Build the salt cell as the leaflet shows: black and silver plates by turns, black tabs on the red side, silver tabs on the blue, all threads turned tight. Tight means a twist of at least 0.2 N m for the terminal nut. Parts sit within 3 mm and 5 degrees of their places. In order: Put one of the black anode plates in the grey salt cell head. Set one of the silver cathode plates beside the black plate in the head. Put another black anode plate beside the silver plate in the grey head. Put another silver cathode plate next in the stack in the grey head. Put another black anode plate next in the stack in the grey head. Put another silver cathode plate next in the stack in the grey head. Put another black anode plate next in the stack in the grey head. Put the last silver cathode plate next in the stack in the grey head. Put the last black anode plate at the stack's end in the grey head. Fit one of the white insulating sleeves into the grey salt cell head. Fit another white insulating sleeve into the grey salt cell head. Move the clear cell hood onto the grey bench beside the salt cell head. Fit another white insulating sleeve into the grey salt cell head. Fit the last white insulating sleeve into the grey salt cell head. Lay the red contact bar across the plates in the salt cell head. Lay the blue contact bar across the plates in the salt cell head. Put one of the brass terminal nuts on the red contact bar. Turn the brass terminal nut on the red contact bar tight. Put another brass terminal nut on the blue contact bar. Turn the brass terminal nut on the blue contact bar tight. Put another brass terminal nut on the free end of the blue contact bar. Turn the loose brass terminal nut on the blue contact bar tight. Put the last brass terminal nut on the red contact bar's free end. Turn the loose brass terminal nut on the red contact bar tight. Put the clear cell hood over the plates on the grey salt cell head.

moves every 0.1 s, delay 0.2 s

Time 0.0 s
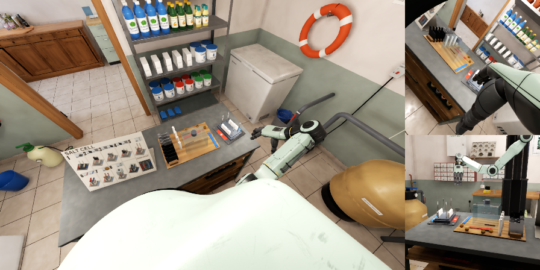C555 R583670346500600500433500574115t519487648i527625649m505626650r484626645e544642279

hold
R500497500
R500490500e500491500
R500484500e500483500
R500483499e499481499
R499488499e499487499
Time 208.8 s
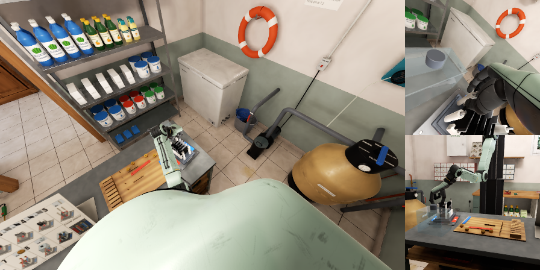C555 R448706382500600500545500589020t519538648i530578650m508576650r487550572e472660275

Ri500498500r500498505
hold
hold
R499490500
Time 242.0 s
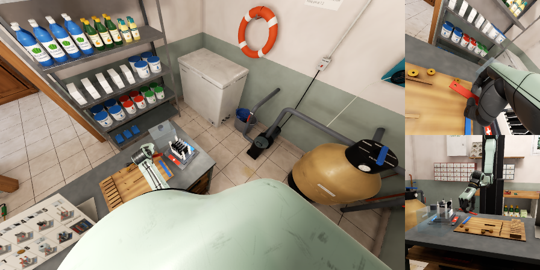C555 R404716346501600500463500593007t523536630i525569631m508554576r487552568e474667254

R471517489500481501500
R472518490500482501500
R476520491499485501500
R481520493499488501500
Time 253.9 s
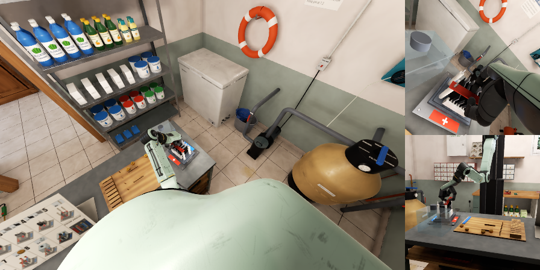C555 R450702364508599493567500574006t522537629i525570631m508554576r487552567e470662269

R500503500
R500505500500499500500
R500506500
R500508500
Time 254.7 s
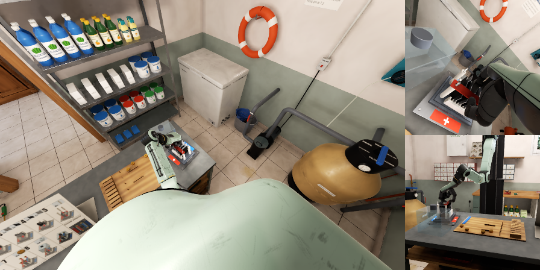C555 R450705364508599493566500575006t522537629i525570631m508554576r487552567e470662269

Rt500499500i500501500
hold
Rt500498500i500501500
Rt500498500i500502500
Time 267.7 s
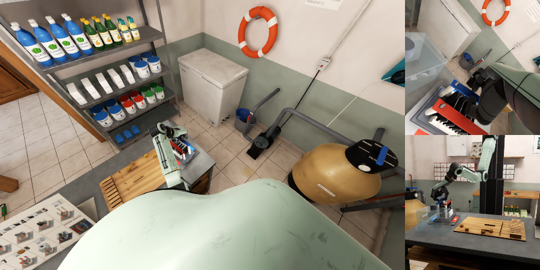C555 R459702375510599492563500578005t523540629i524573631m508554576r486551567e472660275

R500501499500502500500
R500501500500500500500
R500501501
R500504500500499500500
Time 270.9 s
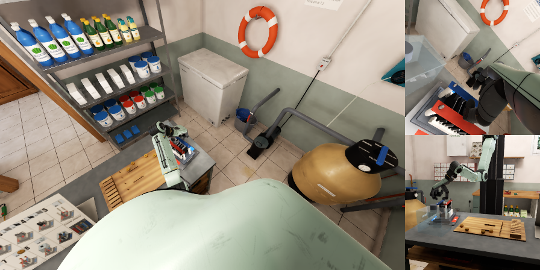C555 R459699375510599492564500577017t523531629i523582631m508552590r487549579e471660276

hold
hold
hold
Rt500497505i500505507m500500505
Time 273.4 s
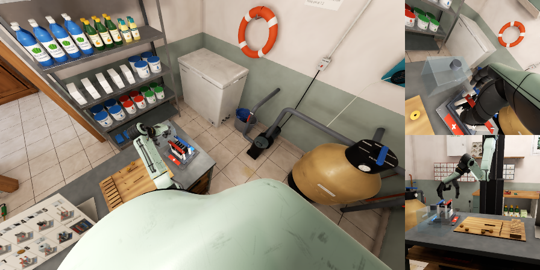C555 R429690368508600497535500594075t520510649i530602650m508606650r487549579e465660273

R450514490500487503500t500510500i500489500m500489500
R452517491501487503500t500509500i500495500m500489500
R456525492501486503500t500502500i500495500m500495500
R463533493500486503500t500502500m500495500
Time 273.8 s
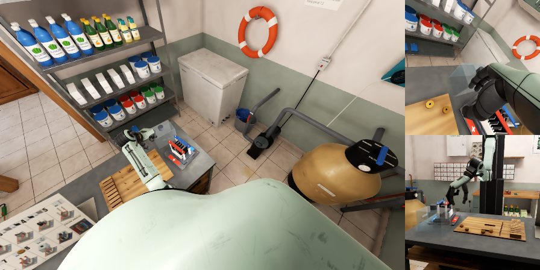C555 R404697363505600500512500599046t520524649i530588650m508590650r487549579e458659271

R475538495500488503500t500499500i500498500m500499500
R484539496500489503500t500505499i500497499m500497499r500500499
R492538498500490503500t500502500i500499500m500499500r500500501
R497533500500492503500t500503500i500498500m500499500r500499500
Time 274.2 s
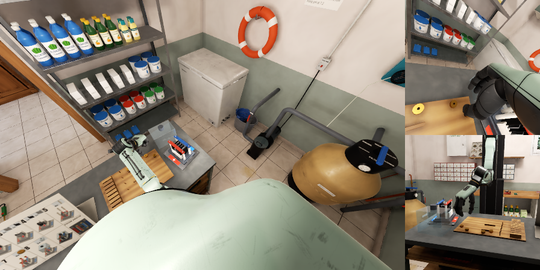C555 R391712361503600500493501600041t520525649i530585650m508586650r487549579e457658270

R500520500501495502500t500506499i500497500m500497500r500500498
Rt499500500i500501500m501500500r499500500
Rr500500501
hold
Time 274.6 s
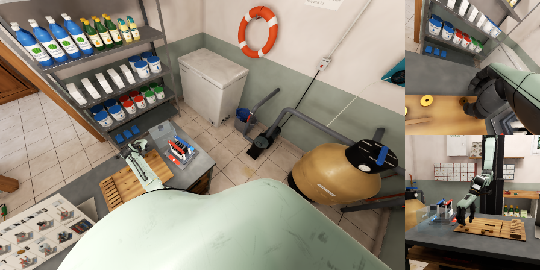C555 R390722360501600500484500599034t520531648i530583650m508584649r487548578e458659269

R501502501t500498500
R500508501t500499500
R499514500
R499517499
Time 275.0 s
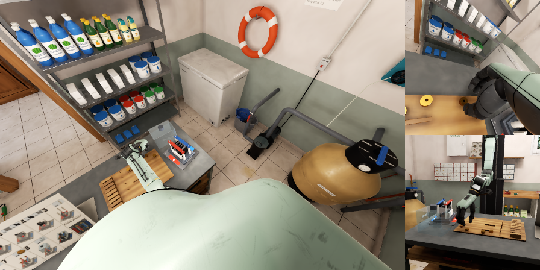C555 R390723361500600500485500599039t519527648i530585650m509585650r487548580e458659269

R500517499
R500515500
R500512500
R500506500
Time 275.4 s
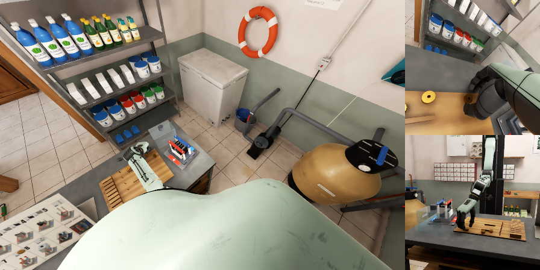C555 R390730360500600500485500599039t519527648i530585650m509585650r487548580e457659270

hold
hold
Rt500503500i500497500m500497500
Rt500505500i500495500m500496500
Rm500496500
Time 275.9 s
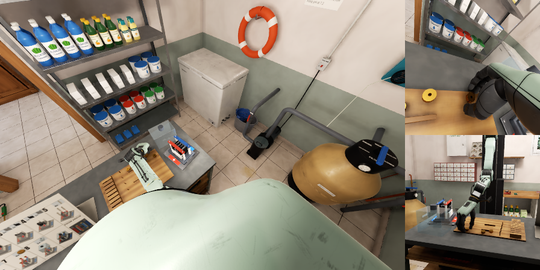C555 R390732360500600500485500599039t519527648i530585650m509585650r487548580e457659270

Rt500504500i500495500m500496500
Rt500503500i500495500m500496500
Rt500503500i500495500m500496500
Rt500503500i500495500m500495500
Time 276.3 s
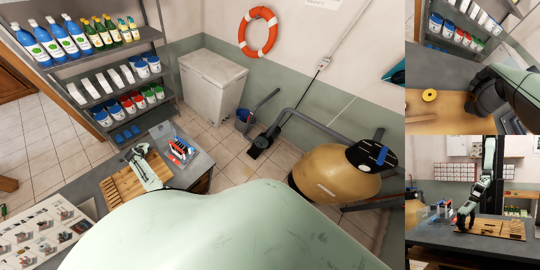C555 R390732360500600500485500599027t519533648i530579650m509580650r487548580e457659270

Rt500504500i500495500m500495500
Rt500504500i500495500m500495500
Rt500499500i500497500m500495500
Ri500500499m500495500
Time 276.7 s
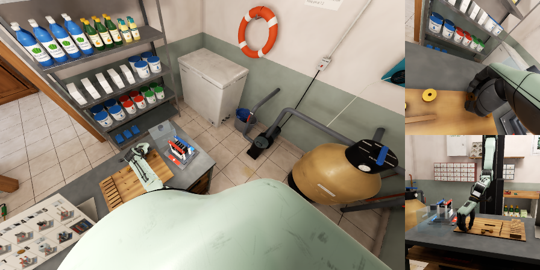C555 R390732360500600500485500599020t519535649i530574650m509574650r487548580e457659270

Rt500504499i500497499m499500499r500500499
Rt501510498i500496499m499500499r500500497
Rt501509498m500501499r500500496
Rt501505499i499497499
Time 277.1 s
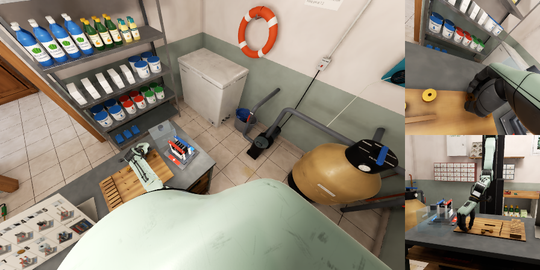C555 R390732360500600500485500599017t519536649i531572650m508572649r487548579e457659270

Rt500504499i499496499m500498499r500500496
hold
Rr500500497
Rm500498500r500501498
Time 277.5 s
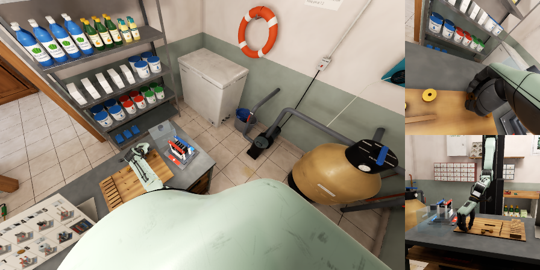C555 R390732360500600500485500599016t520537648i531572650m508573649r487548574e457659270

R501494500500499500500
R501485500500498500500
R505478500500496500500r500501498
R512476499499493500500
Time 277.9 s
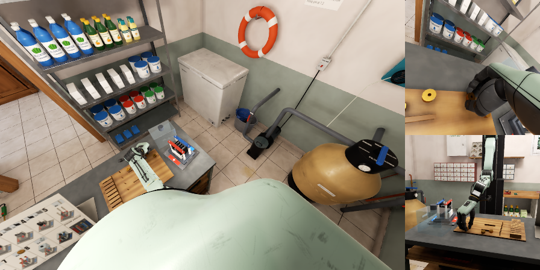C555 R390730360500600500484500599016t519537648i531572650m508573650r487549572e458659269

R521477497499491500500t500505499
R529479496500490500500t500506499m500498499r500501499
R536481496500488500500t500507499i499495499r500501499
R541480496499487500500r500501498
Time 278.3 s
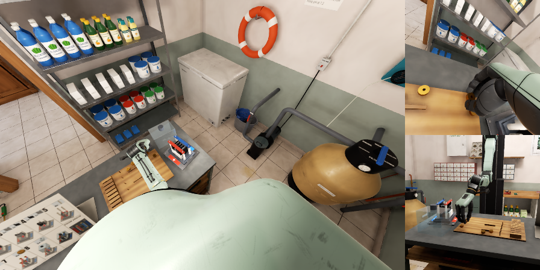C555 R397720360500600500473500596016t519537648i531572650m508573650r487550570e463662266

R543478495499486500500i499495498
R545477495500485499500r500501498
R546477495500485499500
R546477495499486500500
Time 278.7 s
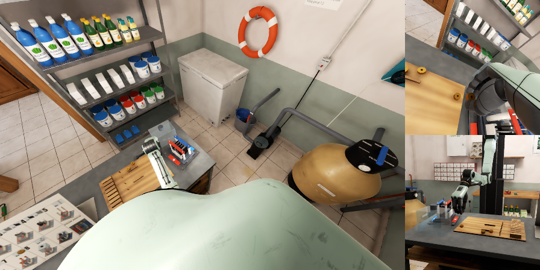C555 R418709357500600501451499587016t519537649i531571650m508573650r487551568e477666258

R546477495499486500500
R546477495499485499500
R546476496499485499500
R545476496499485499500
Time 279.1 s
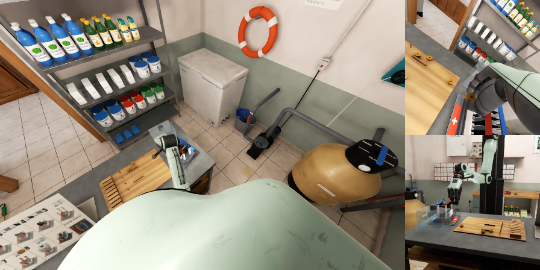C555 R438698355500600501432499574016t519537649i531571650m508573650r487552568e483667256

R543478496499486499500
R540481496498487499500
R533491496498490499500
R523508498499494499500
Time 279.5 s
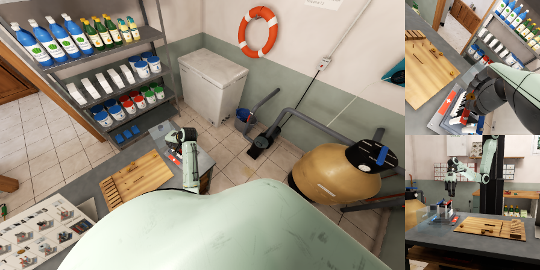C555 R457688353500600501418499557016t519537649i531571650m508573650r487552568e488667260

R513515499
R505508500
R501502500499500500500
hold
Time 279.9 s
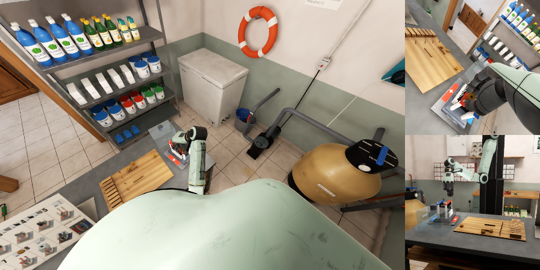C555 R464692352500600501415500553016t519537649i531571650m508573650r487552568e489667260

hold
R500504500
R500508499
R500507499
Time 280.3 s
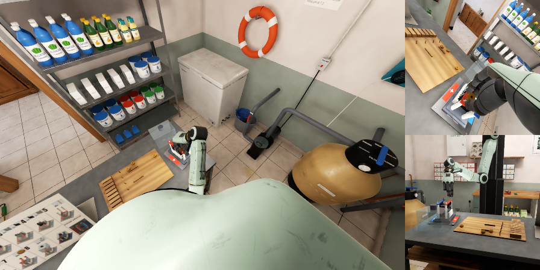C555 R464693352500600500415500553016t519537649i531571650m508573650r487552568e489667260

R499504500
R500503500
R501502499
R501501500
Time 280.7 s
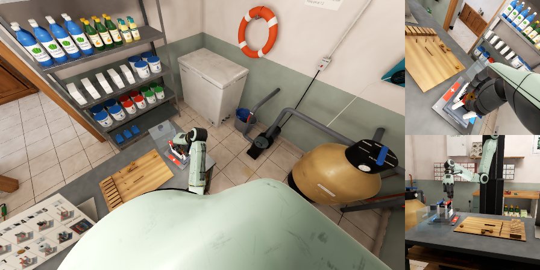C555 R464695352500600500415500553016t519537649i531571650m508572649r487552568e489667260

R501501501
R500503500
R499504500
hold
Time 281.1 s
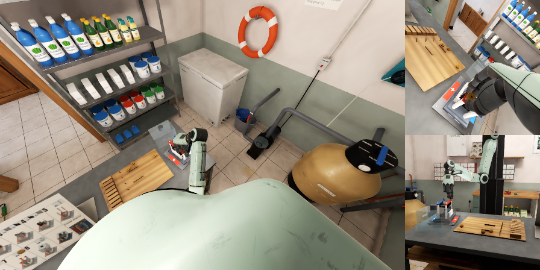C555 R464696352500600500415500553016t519537649i531571650m508572650r487552568e489667259

hold
R500500499t502507498
hold
R500500500t502510497i498494498m500497499
R500502500t502520494i498488496m500492497r500499502
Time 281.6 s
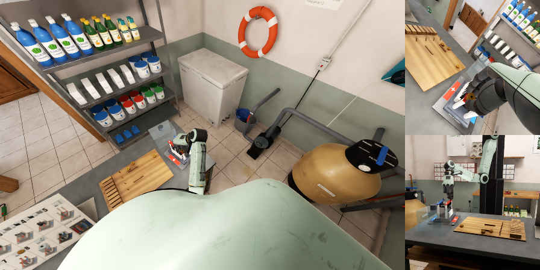C555 R464697352500600500415500553016t519537649i531571650m508572649r487552568e489667259

R500503500t502519494i498489496r500499501
R500503500t500506499i500496499m500498499
R500502500t500499500i500501500m500501500r500501499
Rt500498500i500502500m500502500
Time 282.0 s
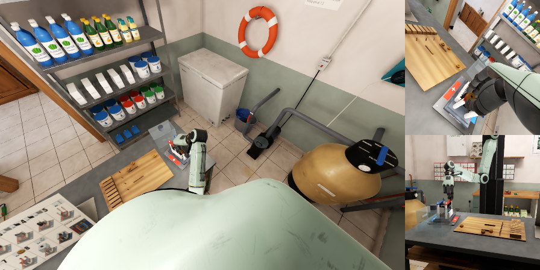C555 R464698352500600500415500553014t520538648i531571650m508572649r487551569e489667259

Rm500502500
R500501500t500499500i500502500m500502500
R501501501t500497500i500503500m500503500
Rt500495500i500504500m500504500
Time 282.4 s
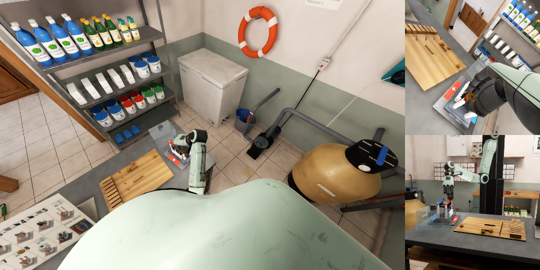C555 R464698352500600500415500553019t520535649i531573650m508574649r487552568e489667259

Rt500497500
Rt500499500i500503500m500502500r500499501
Rt500501500m500501500r500498505
Rt500503500i500499500m500499500r500497512
R500500500500502500500t500506500i500496500m500496500
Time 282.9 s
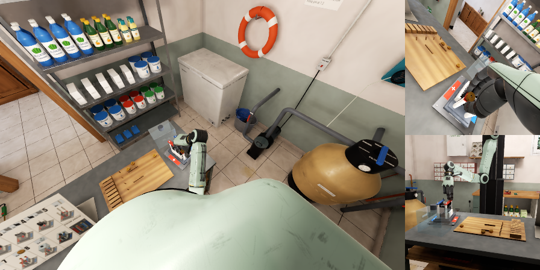C555 R464698352500600500415500553027t520532649i531578650m508578649r487551568e489667259

R500500500500504500500
R500500500500504500500t500505500i500495500m500496500
R499500500500504500500t500501500i499500500m500501500
R499500500500505500500t501512496i499495498m500496498r500500498
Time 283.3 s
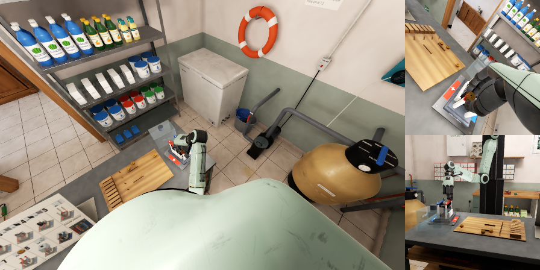C555 R464698352500600500417500556019t520536649i531575650m508575649r487549580e489667258

R500500500500507500500t503524492i498490496m499491496r500500496
R500500500501518500500t503526491i498488496m499489496
R499499500501529500500t504526491i498487496m499491496r500500496
R499499500500534499500t504526490r500500497
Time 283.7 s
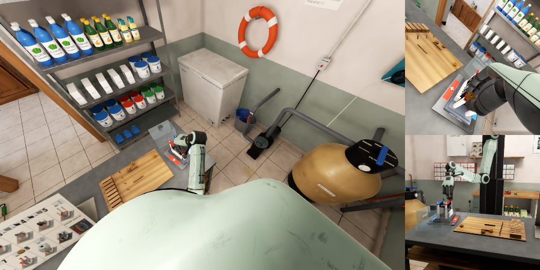C555 R464698352500600499422500562015t519539648i531574649m508572648r487549578e489668256

R499499501500533499500t504525490r500500497
R499499501501532500500t503523492i498488496r500500497
R499499501501532500500t503521492i497489496m500493497r500501497
R499499501501532500500t502520493r500501497
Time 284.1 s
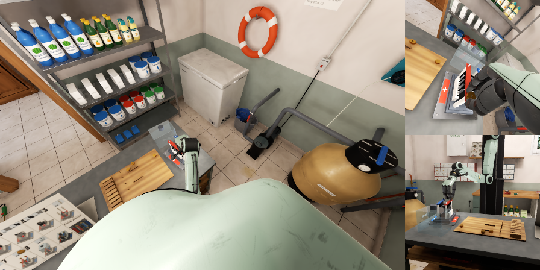C555 R464699352500600499459501591013t520540648i531573649m507571648r487549574e488669246

R499499502501532499500i498490497m501494498r500501497
R500499502500532499500t502519494i498491497m501495498r500501497
R500499501500533500500t502519494
R500499502500533500500t502517494r500501498
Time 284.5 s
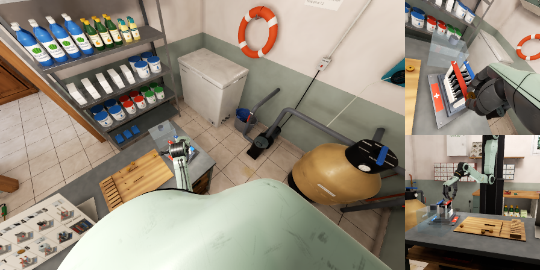C555 R464699352500600500513500599014t519539648i531573649m508571648r487550569e486669244

R500499502500535499500m500495498
R500499501500538499500i499492497
R500499501500541499500t502519494i499491497
R500499502500543500500t502520493m500494497
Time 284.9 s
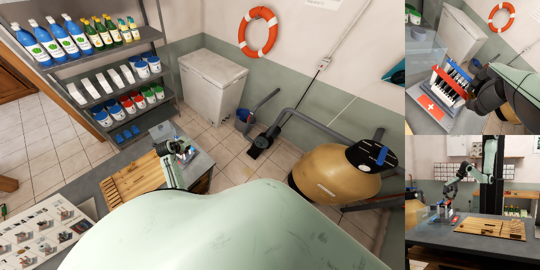C555 R464699352500600500561500579014t519539648i530573649m508571648r487551567e481668252

R500499502499536500500t502521493i498490497
R501498501499518499500t503521493
Rm499493497
hold
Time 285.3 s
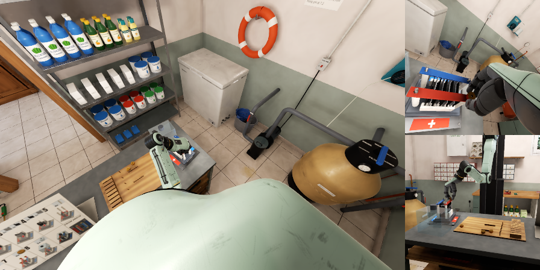C555 R464699352500600501592500538014t519539648i531573649m508572648r487551567e475665262

hold
R501499501500498500500t501512496i499495498m500497498
R501499501500497500500t500501500i500499500m501500500
R501498501500496500500t500499500i500501500m501501500
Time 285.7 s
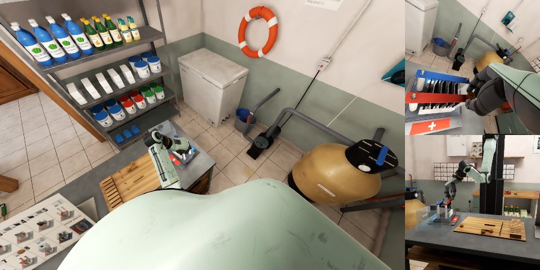C555 R464699352500600500594500535014t519539648i531573649m507571648r487551567e475665263

R501499501500493500500
R501500500500479500500t500500499i500501500m500501500
R500500500500464500500i500502500m500502500
R500499499500460500500t499499499i500503500m500504500
